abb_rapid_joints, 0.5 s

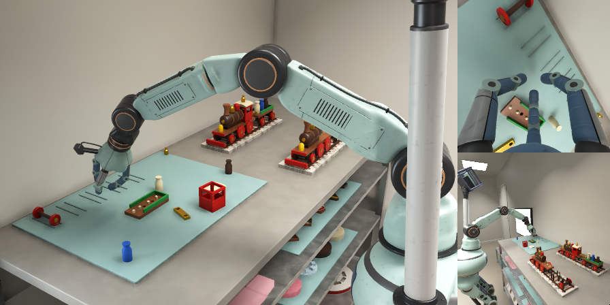R joints -16 50 61 -16 35 95, 731 176 94, 48 0 -88, 31 -94 17, 28, tips 0 -22 147, 19 11 147, -19 11 147. Torso joints 286. Base. Camera -183 981 683, 50 -78 -39, -84 -54 1
MoveAbsJ [-15.7,50.2,61.0,-15.8,35.3,95.2], vmax, fine, tool0;
g_MoveTo 28.1;
Set_thumb [0.0,-22.2,146.7];
Set_index [19.3,10.9,146.7];
Set_middle [-18.7,11.1,146.9];
Set_torso [286.2];
Set_base [0.0,0.0,0.0];

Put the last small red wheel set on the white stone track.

MoveAbsJ [-21.1,62.9,40.8,-14.0,35.0,92.7], vmax, fine, tool0;
g_MoveTo 27.7;
Set_thumb [0.0,-22.7,146.9];
Set_index [19.6,11.4,146.4];
Set_middle [-18.6,11.2,146.4];
